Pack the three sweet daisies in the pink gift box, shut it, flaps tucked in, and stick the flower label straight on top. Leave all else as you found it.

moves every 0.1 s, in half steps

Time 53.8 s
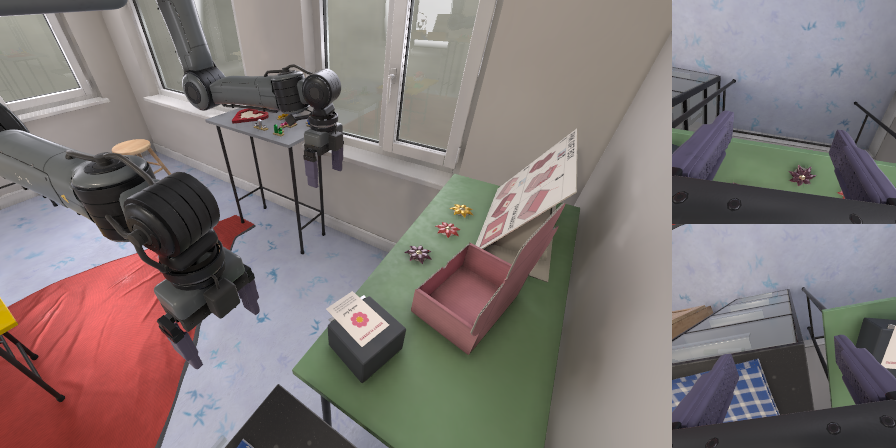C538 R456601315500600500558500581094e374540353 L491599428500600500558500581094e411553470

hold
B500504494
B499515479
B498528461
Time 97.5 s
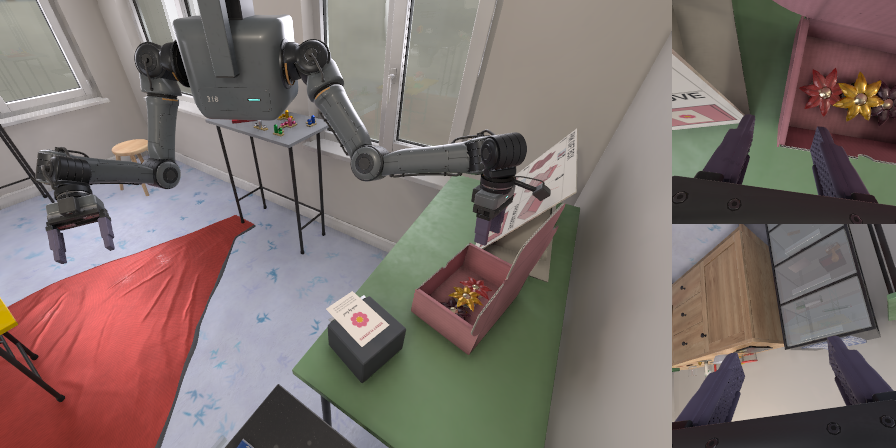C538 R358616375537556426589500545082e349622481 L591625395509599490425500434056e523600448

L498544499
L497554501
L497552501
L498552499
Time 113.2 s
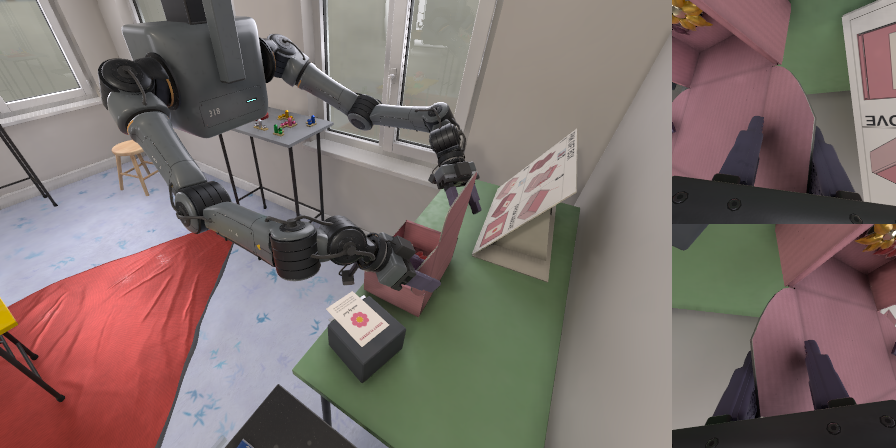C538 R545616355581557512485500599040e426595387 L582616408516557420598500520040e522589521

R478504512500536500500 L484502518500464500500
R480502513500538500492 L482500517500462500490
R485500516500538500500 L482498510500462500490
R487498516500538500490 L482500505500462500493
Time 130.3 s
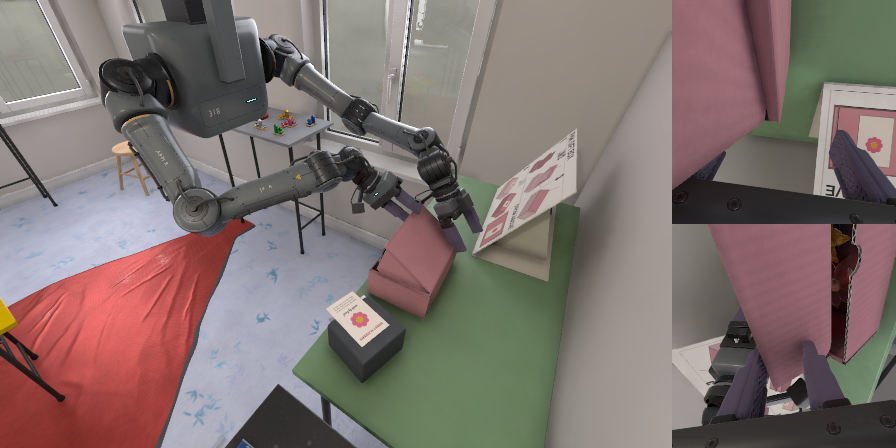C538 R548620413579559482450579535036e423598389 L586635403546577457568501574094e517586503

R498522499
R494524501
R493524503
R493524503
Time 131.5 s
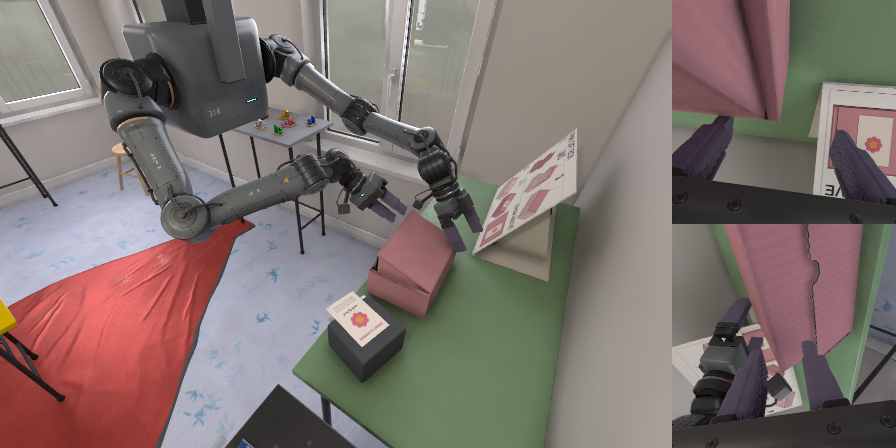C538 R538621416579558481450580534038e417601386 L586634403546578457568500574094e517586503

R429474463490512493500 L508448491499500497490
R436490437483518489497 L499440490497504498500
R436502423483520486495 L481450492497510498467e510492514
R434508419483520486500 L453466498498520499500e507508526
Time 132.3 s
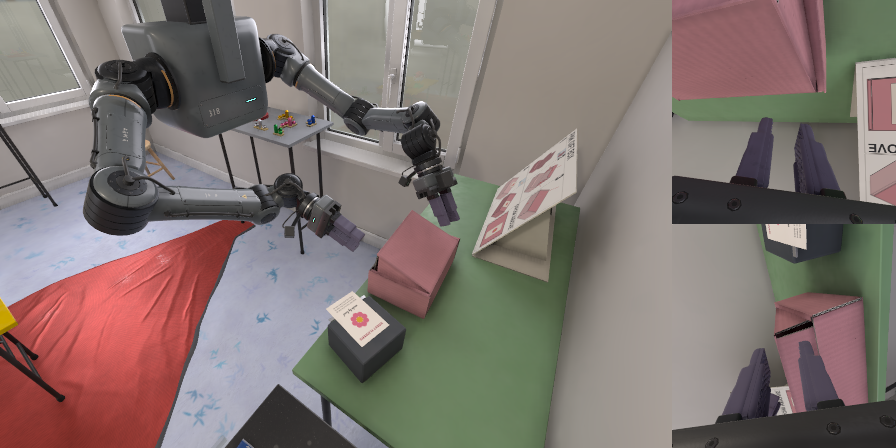C538 R509621385577535447474594524030e405572362 L567618402534575443586500551017e519588510

R445508431483520489500e576418509 L431482503498528499500
R452504438485518490500e583438523 L440488504498526499500
R474502464492512495500e541490517 L465494503499516502500
Re494538506 L487498501
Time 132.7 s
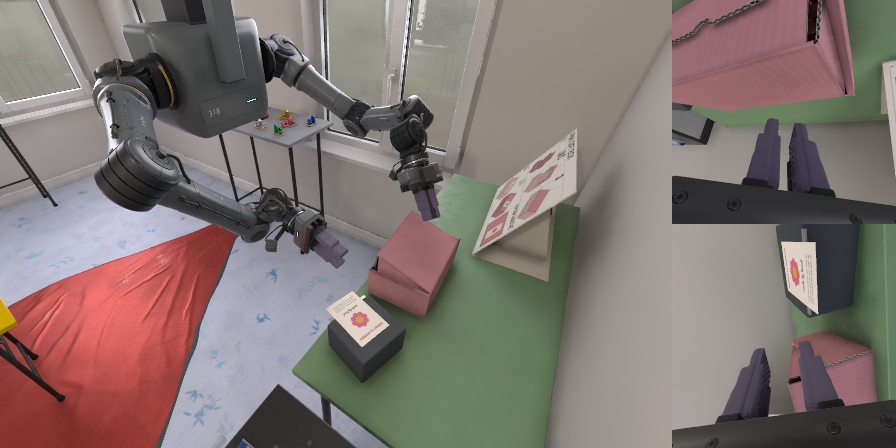C538 R501622374573526437481597518030e417561364 L557616403526574438592500538013e518591513

Re473556501
Re466558502
Re460558503
Re457556503
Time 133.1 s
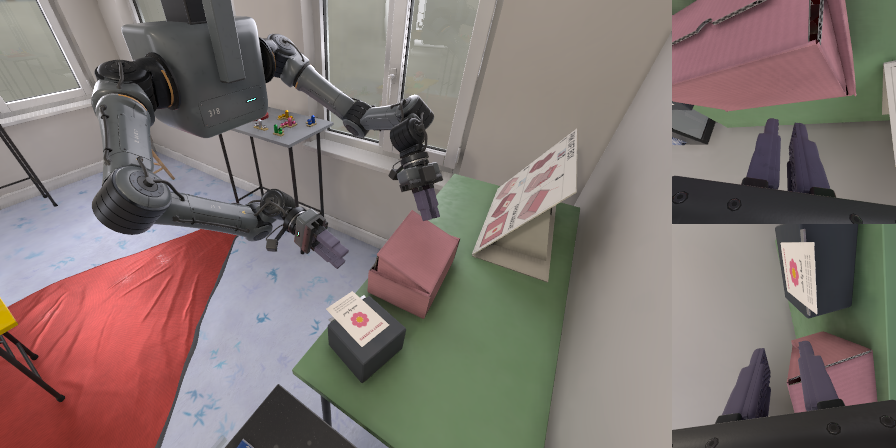C538 R501622374573526437481596518030e409573363 L557616403525574438592500538013e518591513

Re457556508
Re456558512
Re459556516
Re459556519
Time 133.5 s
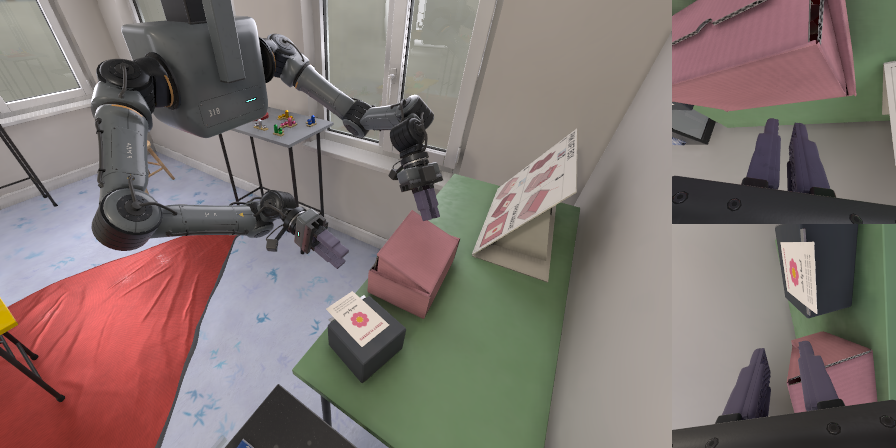C538 R501622374573526437481596518030e399585366 L557616403525574438592500538013e518591513

Re463552521
Re462552525
Re464552529
Re467552533
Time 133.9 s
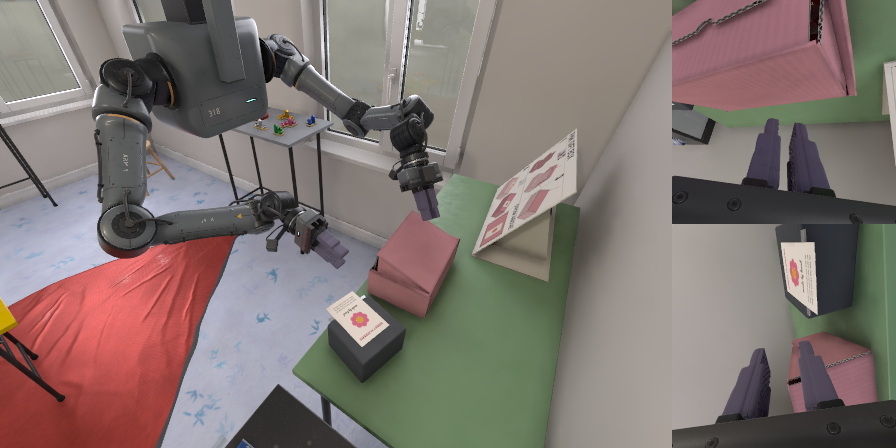C538 R501622374573526437481596518030e391597371 L557616403525574438592500538013e518591513

Re466550538
Re468550541
Re471548545
Re473548549
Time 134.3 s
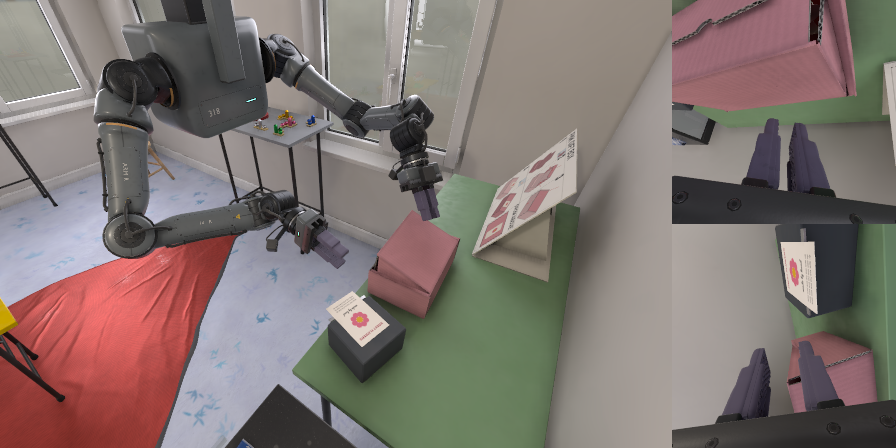C538 R501622374573526437481596518030e385608380 L557616403525575438592500538013e518591513

Re474548555
Re475546560
R489500488497504498497e473536552 L491502499500504500487
R460504455489512491500e464516522 L465504499500510500500
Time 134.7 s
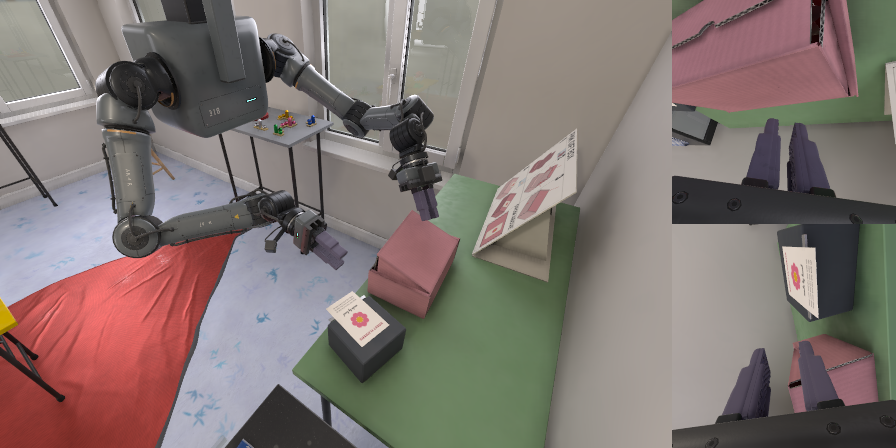C538 R500622372572524435483597517030e379617392 L555616403524575438593500536013e518591513

R448506440486516489500 L448512495498514499500
R466504461 L453528491
L470542495
L484544502
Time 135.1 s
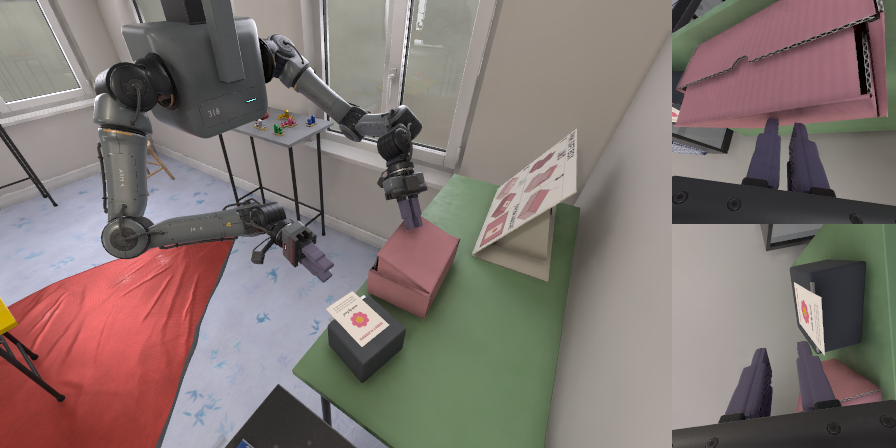C538 R493623365569518430488598513027e374617392 L547623402521574436595500531013e516596515

L491542506
R500500500 L491544506
L492540505
L496536502
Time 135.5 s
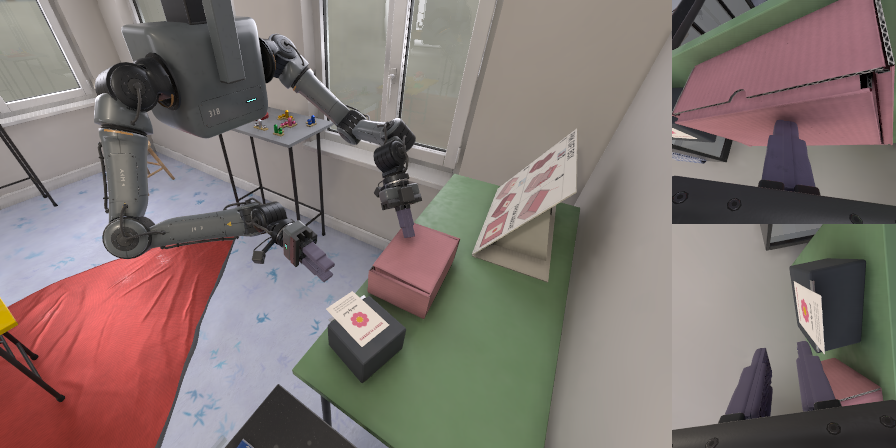C538 R494623365569518430488598513027e374617392 L545630403521574436595500531000e513600518

R500500500498500499500 L501526503
L502514501
L509496497502504501500
L532472487502510501500
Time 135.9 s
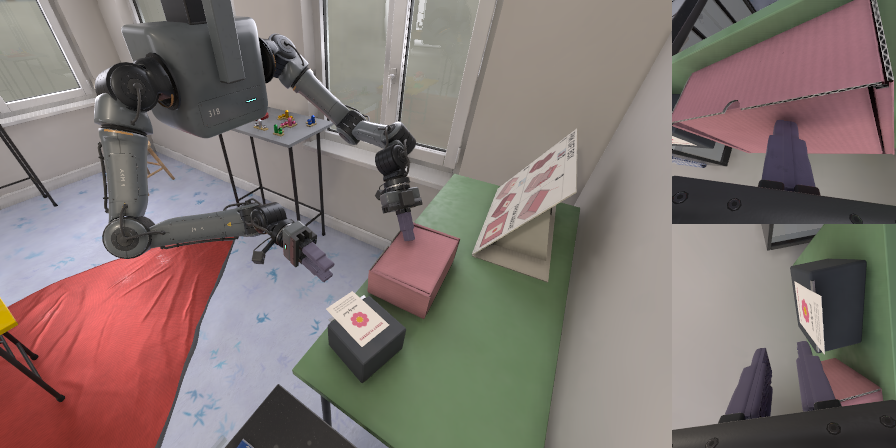C538 R493623365569517430488599512027e374617392 L546633402519575436596500529000e513600519

L553446477500514500500
R503498499 L560436474498516499500
L550448482500514500500
L524472492
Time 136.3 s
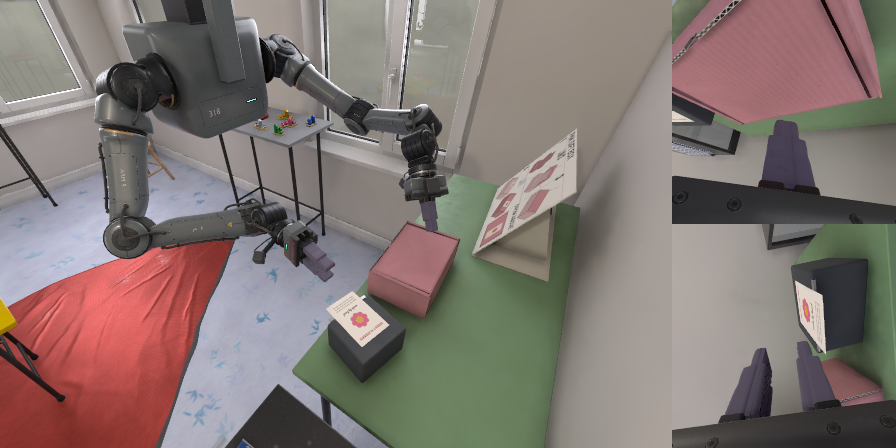C538 R494623365569517430488599512027e374617392 L558621398513574434598500519000e519589510

hold
hold
L500500500
R502508497498500499500
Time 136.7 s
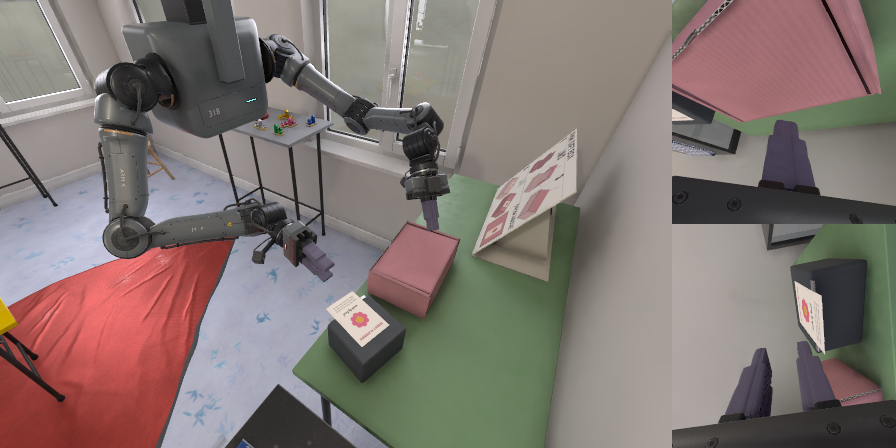C538 R494623365569517430489599512027e374617392 L558621398512574434598500519000e519588510

R506530487491500492500
R508548481485500486500
R510552480485500486500
R513544480488500490500
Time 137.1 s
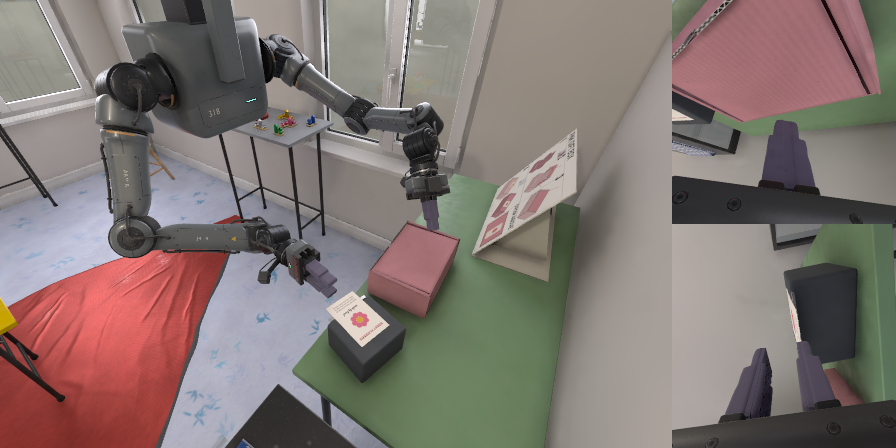C538 R495631361570505429497600504027e375619394 L558621398512574434598500519000e519587509

R517528478493500493500
R520514477
R521506475498500499500
R519504479
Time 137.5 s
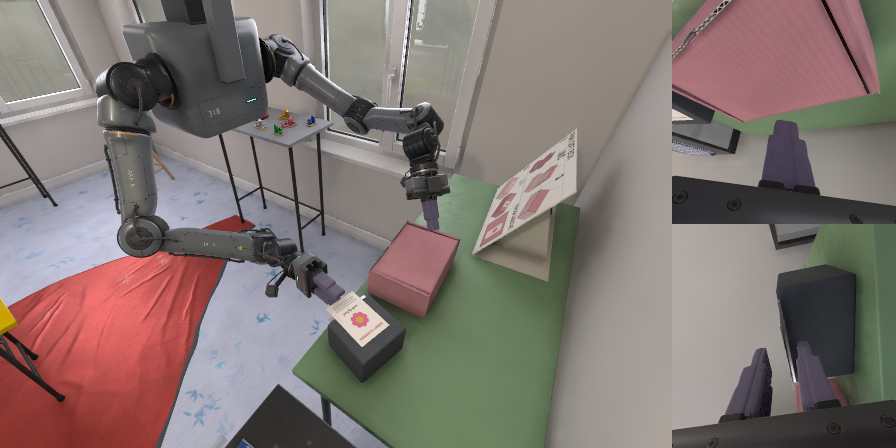C538 R500636356570500428500600500027e380619395 L558621398513574434598500519000e519588510

R510502488
hold
hold
R499500502500500500473
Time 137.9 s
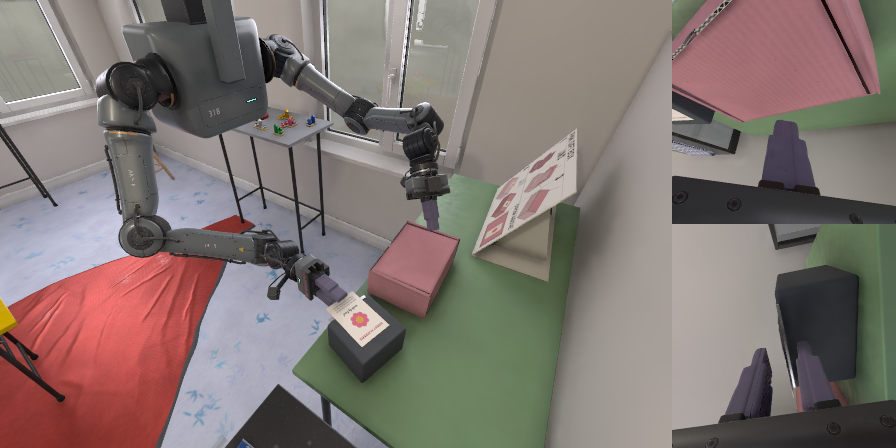C538 R501636355570500428500600500027e381619395 L558621398512574434598500519000e519588510

hold
hold
hold
hold
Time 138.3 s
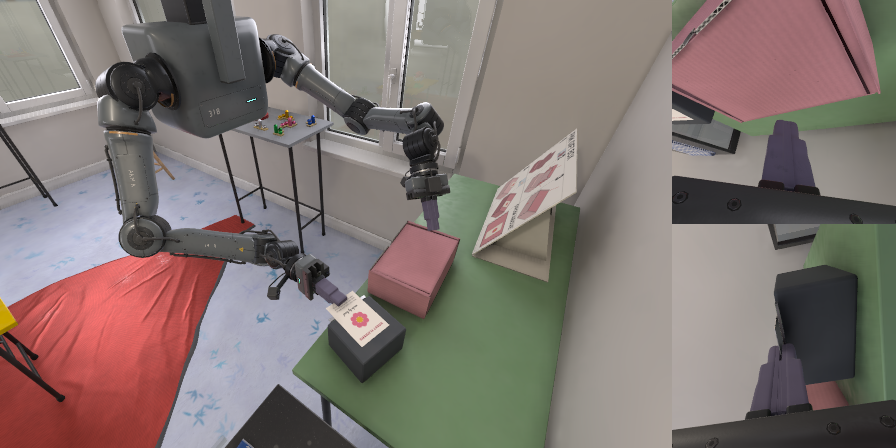C538 R501636355570500428500600500000e381619395 L558621398512574434598500519000e519588510

hold
hold
hold
R497474505
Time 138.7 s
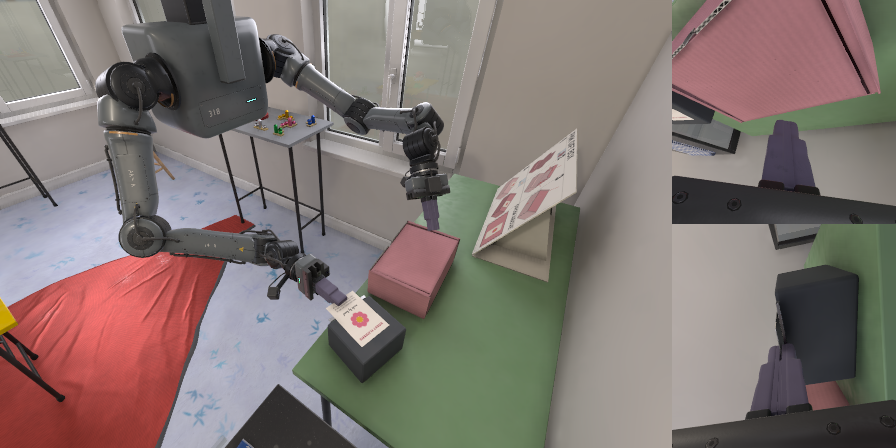C538 R501636355570500428500600500000e381619395 L558621398512574434598500519000e519588510

R492448509
R491442513
R501448520500498500500
R526464534500492500500e514494493
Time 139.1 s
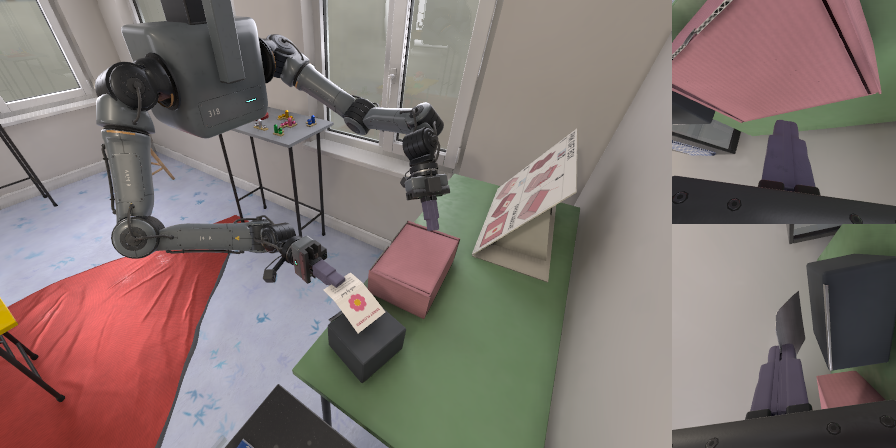C538 R500623359571500429500600500000e379618393 L558621398512574434598500519000e519588510

R548480548502488501500
R564492559502486501500
R571498563502484501500
R573500567502484501500
